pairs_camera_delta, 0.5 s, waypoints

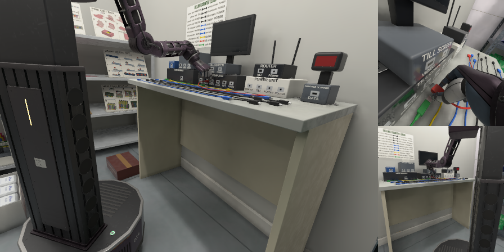R 101 -257 966, 22 80 56, 72 25 -64, 7, tips 15 28 106, 12 57 106, 6 37 53, -9 36 47, -18 35 43. Base. Camera 939, 6 -95 -31

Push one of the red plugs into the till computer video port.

position x=-6 y=-1 z=-6 grip=-7 thumb thumb_x=+1 thumb_y=+13 thumb_z=-3 index index_x=+2 index_y=-13 index_z=-3 middle middle_x=+0 middle_y=+0 middle_z=+0 ring ring_x=+0 ring_y=+0 ring_z=+0 little little_x=+0 little_y=+0 little_z=+0 | base forward=+0 left=+0 turn_left=+0.0
